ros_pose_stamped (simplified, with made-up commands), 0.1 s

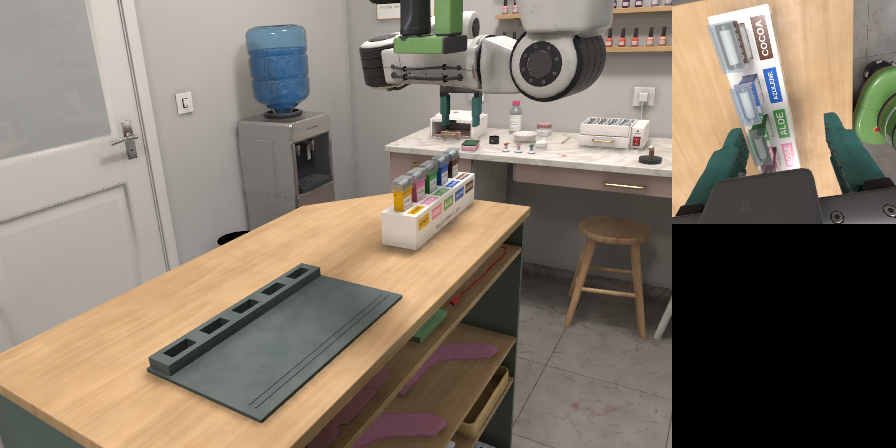R 769 -313 257, 0 0 -100, -95 -31 0, 70. Base. Camera -157 830 531, 74 -58 -35, -63 -77 -6
pose: {position: {x: 0.7690, y: -0.3133, z: 0.2568}, orientation: {x: -0.809, y: 0.587, z: 0.001, w: 0.000}}
gripper: {position: 0.0700}
base: {forward: 0.0000, left: 0.0000, turn_left: 0.000}

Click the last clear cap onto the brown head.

finished: true
